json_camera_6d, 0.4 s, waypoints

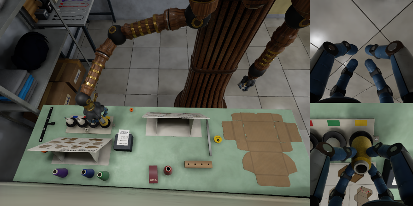R -387 107 1172, 6 46 89, 67 64 -37, 35, tips 0 -28 177, 28 0 177, 0 27 177, -27 -1 177. L 960 -169 1784, 5 46 89, -100 -3 7, 30, tips 0 24 178, 25 0 179, 0 -25 179, -25 0 179. Base. Camera 1975, -5 -46 -89
{"right": {"position": [-0.387, 0.107, 1.172], "rotation": [0.742, -0.614, 0.269, 0.668, 0.644, -0.372], "gripper": 0.035, "thumb": [0.000, -0.028, 0.177], "index": [0.028, 0.000, 0.177], "middle": [0.000, 0.027, 0.177], "ring": [-0.027, -0.001, 0.177]}, "left": {"position": [0.960, -0.169, 1.784], "rotation": [-0.060, 0.887, -0.458, -0.997, -0.030, 0.072], "gripper": 0.030, "thumb": [0.000, 0.024, 0.178], "index": [0.025, 0.000, 0.179], "middle": [0.000, -0.025, 0.179], "ring": [-0.025, 0.000, 0.179]}, "base": [0.000, 0.000, 0.000]}

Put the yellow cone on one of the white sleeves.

{"right": {"position": [-0.387, 0.116, 1.189], "rotation": [0.744, -0.609, 0.275, 0.667, 0.647, -0.369], "gripper": 0.020, "thumb": [0.000, -0.006, 0.165], "index": [-0.004, 0.002, 0.158], "middle": [-0.001, -0.005, 0.158], "ring": [0.005, -0.002, 0.158]}, "left": {"position": [0.961, -0.168, 1.785], "rotation": [-0.060, 0.886, -0.459, -0.997, -0.031, 0.071], "gripper": 0.030, "thumb": [0.000, 0.025, 0.178], "index": [0.025, 0.000, 0.179], "middle": [0.000, -0.025, 0.179], "ring": [-0.025, 0.000, 0.179]}, "base": [0.000, 0.001, 0.000]}
